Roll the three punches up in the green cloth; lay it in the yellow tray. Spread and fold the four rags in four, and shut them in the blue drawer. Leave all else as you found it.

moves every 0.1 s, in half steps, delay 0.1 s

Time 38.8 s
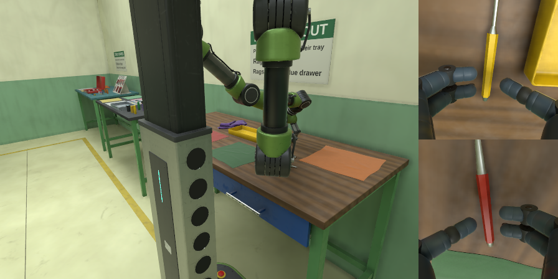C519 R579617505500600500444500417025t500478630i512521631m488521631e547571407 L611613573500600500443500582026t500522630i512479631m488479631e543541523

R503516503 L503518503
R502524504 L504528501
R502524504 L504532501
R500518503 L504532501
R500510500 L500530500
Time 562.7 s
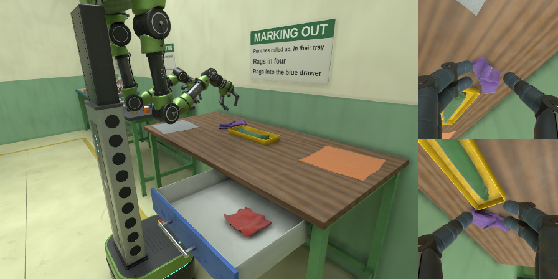C519 R532570605525592532406530487039t500471646i512527647m488527647e449560527 L481570673537592516537470588039t500529645i512472647m488472647e383560613

hold
hold
hold
hold
R497498497 L497498497
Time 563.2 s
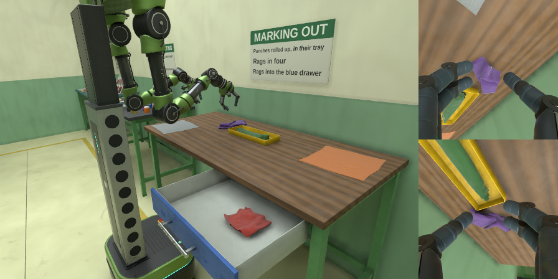C519 R533571606525592532406530487039t500471646i512527647m488527647e449560527 L481571673537592516537470588039t500529645i512472647m488472647e384560613

R499504499e501506501 L499504499e501506501
R499518499e501520501 L500518500e501520501
R500538500e501536501 L500538500e501536501
R499556499e499548499 L499556499e499548499
R499562499e499554499 L499562499e497554497
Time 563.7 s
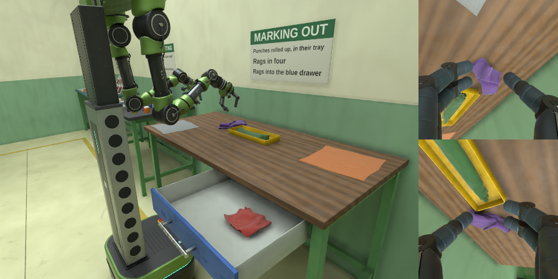C519 R533574606525592532406530487039t500471646i512527647m488527647e449564527 L481574673537592516537470588039t500529645i512472647m488472647e384564613

R499562499e499556499 L497562497e499556499
R499558499e500556500 L499558499e500556500
R499556499e501556501 L499554499e501556501
R499550499e501556501 L499550499e503556503
R499540499e504554504 L499540499e506554503
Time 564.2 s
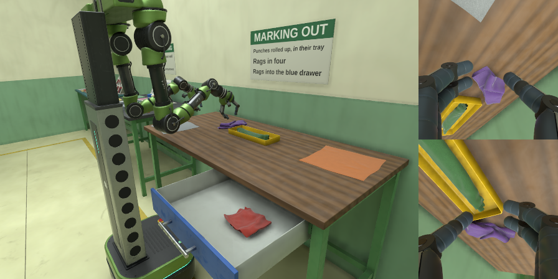C519 R533586606525592532406530486039t500471646i512527647m488527647e449575527 L481586673537592516537470588039t500529645i512472647m488472647e383575613

Re504538504 Le506538503
hold
hold
hold
L500500500
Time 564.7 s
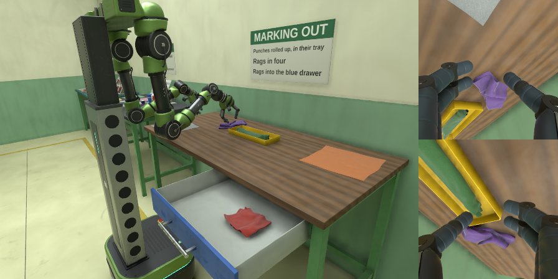C519 R533590606525592532406530487039t500471646i512527647m488527647e449580527 L481590673537592516537470588039t500529645i512472647m488472647e384580613

R499500501 L511502499500502503500
R500500503 L524504500500506506500t500501500
R502498507 L547508502501512511500
R505498510 L567512501501516517500
R505496512 L579514501501518520500
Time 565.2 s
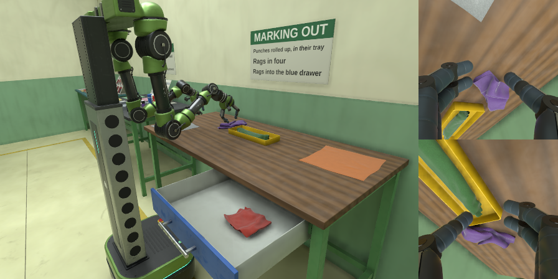C519 R533590607525592532406530486039t500471646i512527647m488527647e450580528 L487592674533593514543472586040t500529645i512472647m488472647e390579616

R505496512 L587514502501520523500i500499500m500499500
R505496512 L589514502500520521500
R505496512 L589514502498522523500
R504496514 L589514502498522523500
R504496514 L588514501497524521500t500501500
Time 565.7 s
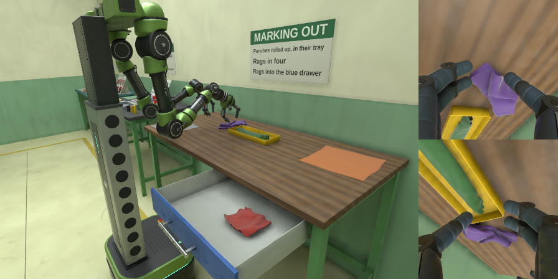C519 R535590609525592532406530486039t500471646i512527647m488527647e452579530 L505595675519598510558481579041t500529645i512472647m488472647e409574623

R504496514 L588516501498524520500
R505496515 L587518502497524519500
R507496517 L585524504495522517500
R508496521 L582530504494522516500
R511498523 L578536503492522515500
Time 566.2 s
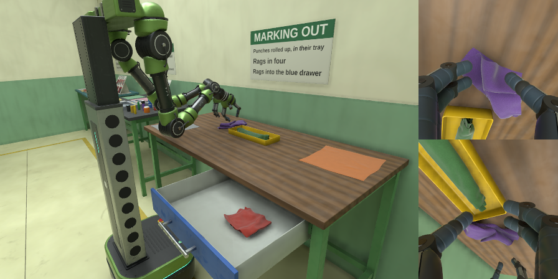C519 R536589613525592532406530487039t500471646i512527647m488527647e454579533 L522600675507600505572492569042t500530645i512472647m488472647e427564629

R511498523 L572538503494522513500
R510498519 L561534504495518509500
R505498515 L547526502495514506500
R502498510 L527516500497508503500
L511506499
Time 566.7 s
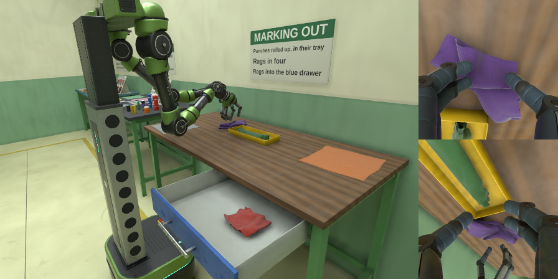C519 R538589617525592532406530486039t500471646i512527647m488527647e456578536 L534606676500600500580500560042t500530645i512472647m488472647e439554634

hold
R499498499
hold
hold
L501506501
L504514501
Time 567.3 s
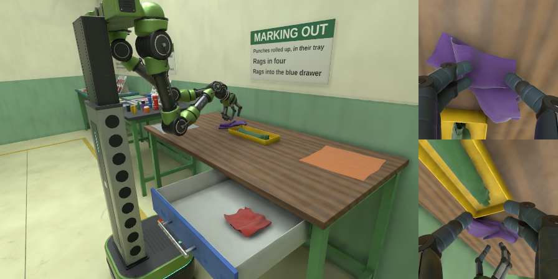C519 R538589617525592532406530487039t500471646i512527647m488527647e456578536 L534607676500600500580500559042t500530645i512472647m488472647e439553634

L509526502
L509532502
L507534501
L503532500
L500528500
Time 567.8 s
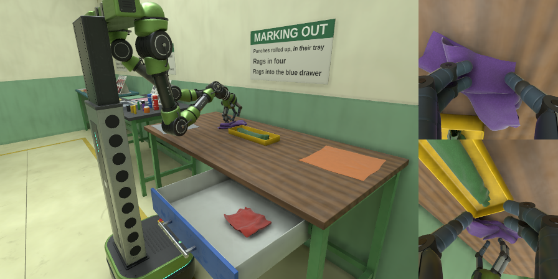C519 R538589617525592532406530487039t500471646i512527647m488527647e456578536 L536612677500600500580500560042t500530645i512472647m488472647e441551635

L499526499
L499522499
L499516499
L499510499
L497504500
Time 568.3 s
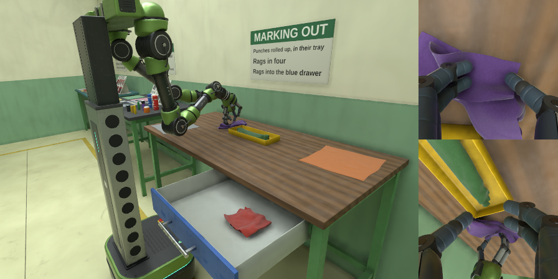C519 R538589617525592532406530487039t500471646i512527647m488527647e456578536 L536617677500600500580500560042t500530645i512472647m488472647e442550635

hold
hold
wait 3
L496498499
hold
hold
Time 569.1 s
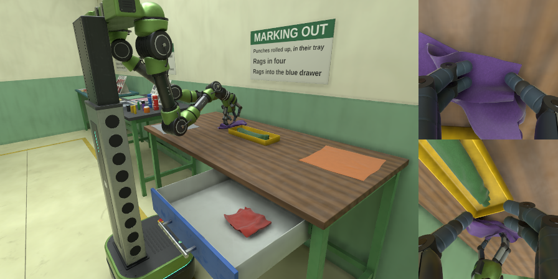C519 R538589617525592532406530487039t500471646i512527647m488527647e456578536 L536618677500600500580500560042t500530645i512472647m488472647e442550635

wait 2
L499500499
L499502499
L499504499
L497504500
L497504500
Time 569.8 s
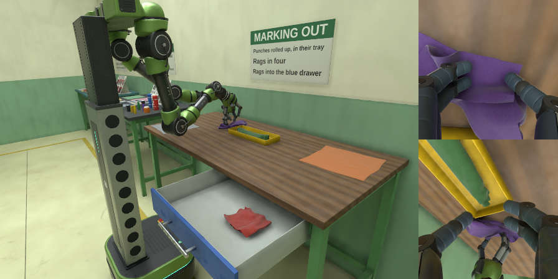C519 R538589617525592532406530487039t500471646i512527647m488527647e456578536 L536618677500600500580500560042t500530645i512472647m488472647e442550635

L496506499
Lm500499500
hold
Li500499500
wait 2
Lt500498500i500502500m500501500
L497504500t500493498i500505499m500505499
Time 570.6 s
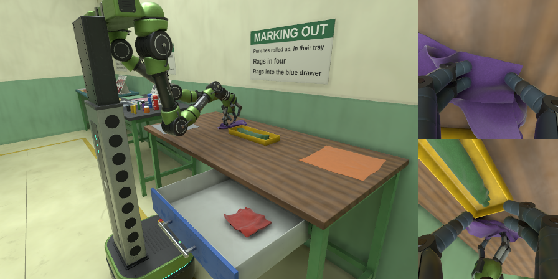C519 R538589617525592532406530487039t500471646i512527647m488527647e457578536 L536619677500600500580500559042t500530645i512471647m488471646e442550635

Lt500489497i500508498m500508498
Lt500490497i500509498m500508498
Lt500490497i500509498m500509498
Lt500494499i500506499m500506499
L499502499t500498501i500503501m500503501
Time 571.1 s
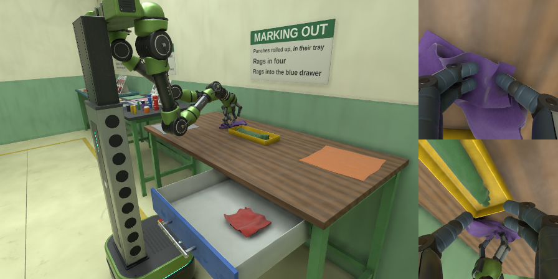C519 R538589617525592532406530487039t500471646i512527647m488527647e457578536 L536619677500600500580500560018t500516642i512482644m488481644e442550635

L499502499t500502502i500500501
Lt500503502m500499502
Li500499501
L497504500t500502501
Lt500502501
Lt500502501i500498501m500499501
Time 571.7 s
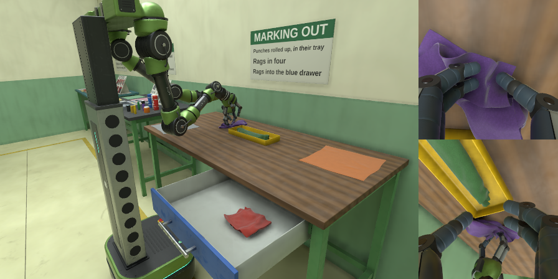C519 R538589617525592532406530487039t500471646i512527647m488527647e457578536 L536619677500600500580500559021t500520645i512482645m488481645e443549635

Lt500503501i500497501m500497501
Lt500504500i500495501m500496501
Lt500504500
L497504497i500495502m500495502
Li500494502
Lt500499500i500498501m500498501
L496504499t500494499i500502500m500502500
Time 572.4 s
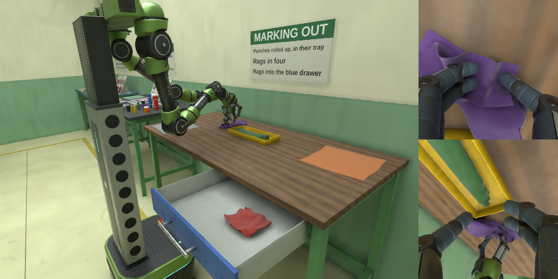C519 R538589617525592532406530487039t500471646i512527647m488527647e457578536 L537619677500600500580500559028t500524645i512479646m488479646e443549635

Lt500490498i500506499m500505499
Lt500490497i500507499m500506499
Lt500490496i500509498m500509498
Lt500494498i500506499m500506499
L500502500t500495499i500505499m500505499
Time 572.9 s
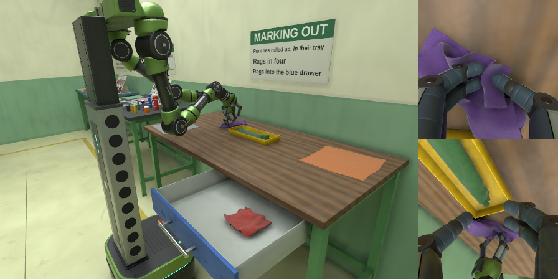C519 R538589617525592532406530487039t500471646i512527647m488527647e457578536 L537619677500600500580500560007t500512641i512488644m488487644e443549635

L500502500t500498500m500503500
Lt500499501i500501501m500502501
Lt500502501i500499501m500500501
L497504500t500503502m500499501
Lt500503502i500498501m500498501
L497504500
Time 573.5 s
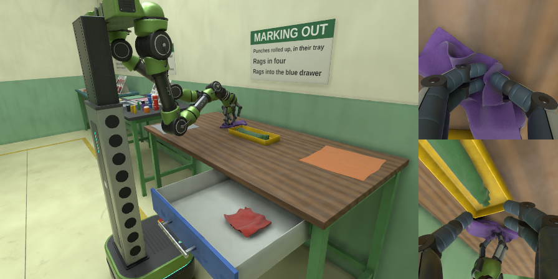C519 R538589617525592532406530487039t500471646i512527647m488527647e457578536 L537619677500600500580500559007t500513643i512489644m488488644e443549635

Lt500502502i500497502m500498502
Lt500502501m500497502
L497504500t500497499i500501500m500501500
L497504500t500491497i500505499m500505499
Lt500492497
Lt500490496i500507498m500507498
Li500507498m500507498
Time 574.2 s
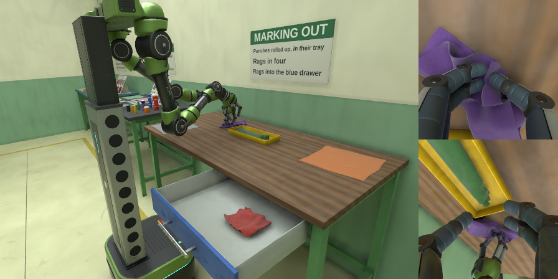C519 R538589617525592532406530487039t500471646i512527647m488527647e457578536 L537619678500600500580500559001t500509643i512491645m488490644e443549636

L499502499t500488495i500509497m500509497
Li500509497
L499502499t500486493i500511496m500510496
Lt500485492i500512495m500511496
hold
L497504500m500511496
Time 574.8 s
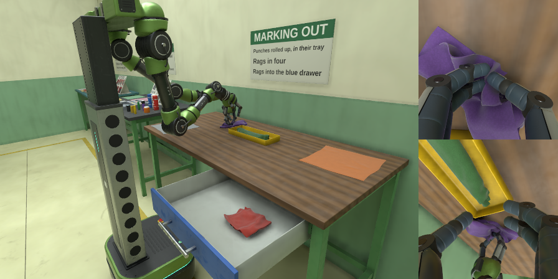C519 R538589617525592532406530487039t500471646i512527647m488527647e457578536 L537619678500600500580500559000t500507643i512494644m488493644e444548636

hold
L497502500t500484492m500511495
hold
L497504500
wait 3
L497496500
L497494500
L496486499i500512495
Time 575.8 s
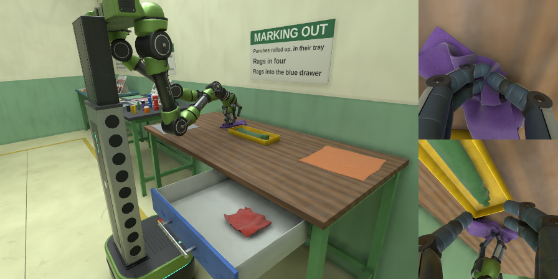C519 R538589617525592532406530487039t500471646i512527647m488527647e457578536 L537619678500600500580500559000t500507643i512494644m488493644e444548636

L494476500
L489468503
L482464508m500512495
L475464513
L471464517
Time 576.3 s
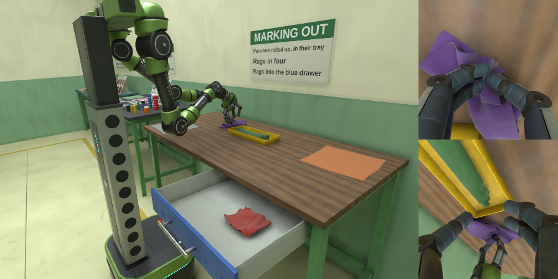C519 R538589617525592532406530487039t500471646i512527647m488527647e456578536 L535614679500600500580500559000t500506643i512494644m488493644e441551635

L473466516
L478474513
L486482506
hold
hold
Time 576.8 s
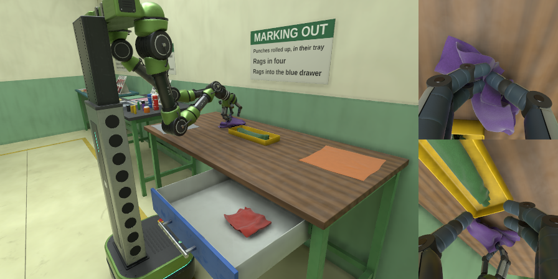C519 R538589617525592532406530487039t500471646i512527647m488527647e456578536 L532609681500600500580500560000t500506643i512494644m488494644e438554636

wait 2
L489496503500498500500
L482494508500494500500
L468490514500488500500
L459486522500484500500
L452482527500482500500
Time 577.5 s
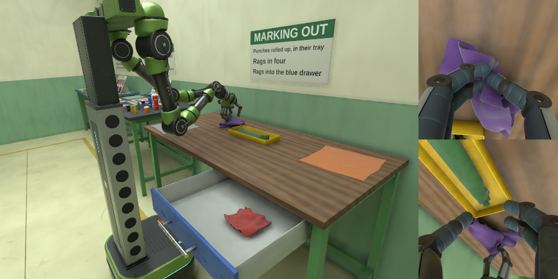C519 R538589617525592532406530487039t500471646i512527647m488527647e456578536 L529608683500600500578500562000t500506643i512494644m488494644e435556636

L448482528500480500500
L446482527500480500500
L445484526500480500500
L442488523500480500500
L440490519500482500500
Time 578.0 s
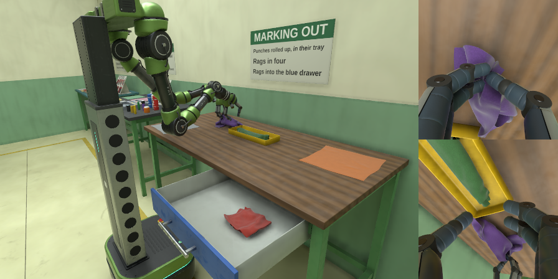C519 R538589617525592532406530487039t500471646i512527647m488527647e456578536 L519605688500600500569500572000t500506643i512494644m488494644e429561636

L438494515500484500500
L437496513500484500500
L438496512500484500500
L437496511500484503500
L438496512500484503500
